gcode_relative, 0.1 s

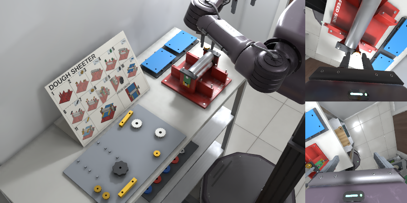R 445 -376 217, 0 0 -100, -33 -94 0, 110. L 462 -114 143, -1 0 -100, 93 37 -1, 36. Base. Camera -117 969 1206, 41 -48 -77, -77 -64 0

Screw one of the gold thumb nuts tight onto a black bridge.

T2 G91 G1 X0.2 Y-0.1 Z-0.5 A0.0 B0.1 C9.8 S36.1
